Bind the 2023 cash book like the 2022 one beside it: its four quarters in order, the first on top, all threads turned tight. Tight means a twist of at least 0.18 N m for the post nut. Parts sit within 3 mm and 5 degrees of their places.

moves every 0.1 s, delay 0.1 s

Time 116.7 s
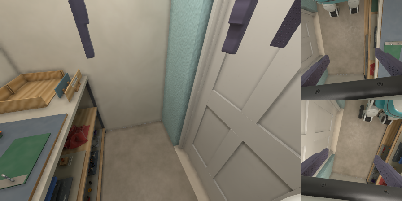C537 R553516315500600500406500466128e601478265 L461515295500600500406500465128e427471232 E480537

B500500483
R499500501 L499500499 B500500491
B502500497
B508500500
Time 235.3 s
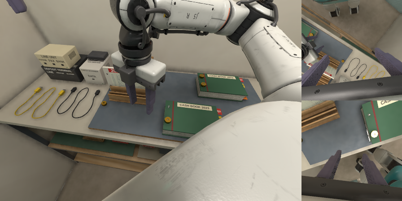C551 R493580314500600500581500441059e562526339 L447511287500600500417500444128e429466217 E466551

hold
hold
hold
hold
hold
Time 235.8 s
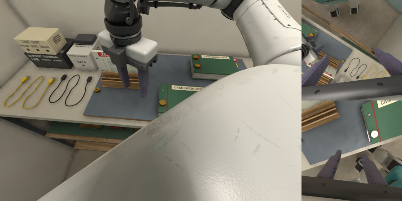C556 R489579314500600500583500445059e557525343 L445509285500600500419500441128e430465215 E463556

hold
R493502504500489500500
R484504509500476500497
R475506514500463500500
R468507517500452500500
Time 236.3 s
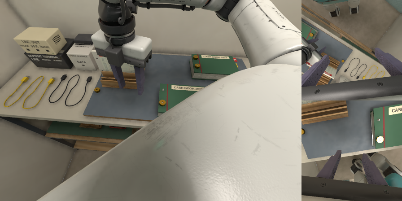C556 R484580317500600500595500468059e554526343 L445509285500600500419500441128e430465215 E463556

R464508520500448500500
R462509521501447501495
R462510522501447501500
R462510522500447501497
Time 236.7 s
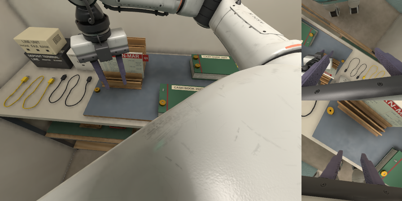C556 R468584326501600500589500545051e542530343 L445509285500600500419500441128e430465215 E463556

R461509522500447501500
R461509522501448501497
R462509522501449502500
R463510521500449502500
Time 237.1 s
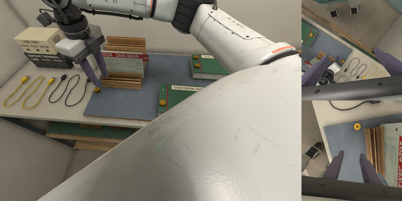C556 R452588335501600499530500595045e527532339 L445509285500600500419500441128e430465215 E463556

R466513519501448501500
R471517516501448501497
R480524511501447501500
R489528506501448501500
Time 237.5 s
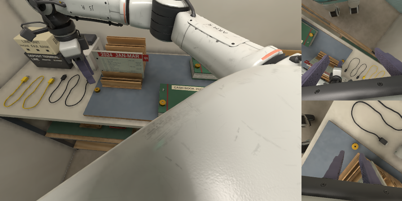C556 R438595343501600499453501588042e513533333 L445509285500600500419500441128e430465215 E463556

R496525503501457501500
R499519502500469501500
R500510501500483501500
R500503500
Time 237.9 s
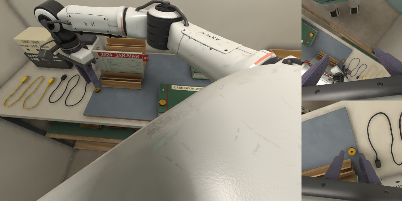C556 R436605344500600500412500548042e510538331 L445509285500600500419500441128e430465215 E463556

hold
hold
R500508500
R500516501
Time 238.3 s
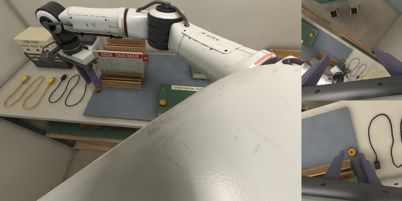C556 R436605344499600500412500547042e511538331 L445509285500600500419500441128e430465215 E463556

R500519501
R500518500
R500516500
R500513500
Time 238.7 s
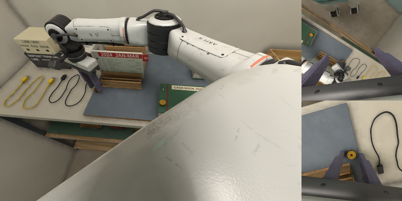C556 R436613344500600500412500547042e510542331 L445509285500600500419500441128e430465215 E463556

R500507500
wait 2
R500500500500500500460
R500500500500500500460
R500500500500500500460
hold
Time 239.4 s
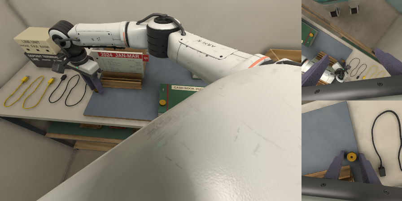C556 R436616344500600500412500547042e510544330 L445509285500600500419500441128e430465215 E463556

hold
R500500500500500500475
hold
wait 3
R500490500
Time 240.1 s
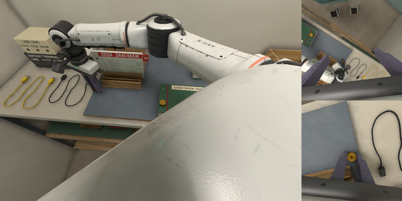C556 R436616344500600500412500547024e510544330 L445509285500600500419500441128e430465215 E463556

R500478500
R500465500
R501459500
R505461500
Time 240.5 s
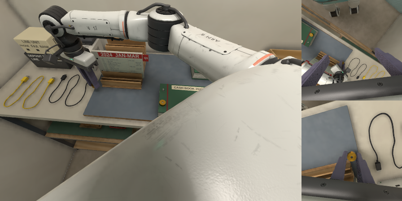C556 R436605344499600500412499547024e511540331 L445509285500600500419500441128e430465215 E463556

R511470498500499499500
R522482497500493499500
R534492496499487500500
R544497496499479500500
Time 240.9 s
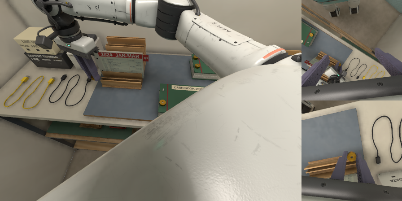C556 R444593343500600501408500540024e516533334 L445509285500600500419500441128e430465215 E463556

R549500495499473500500
R550501494499470499500
R551501494500470499500
R551501494500470499500
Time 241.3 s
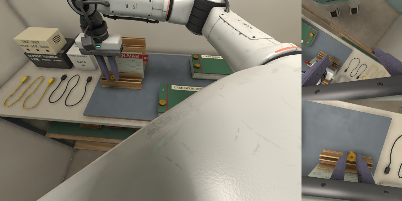C556 R465593341499600501400499500024e538534342 L445509285500600500419500441128e430465215 E463556

R551501494499469499500
R551501494499469499500
R550500495499470499500
R550500495500470499500
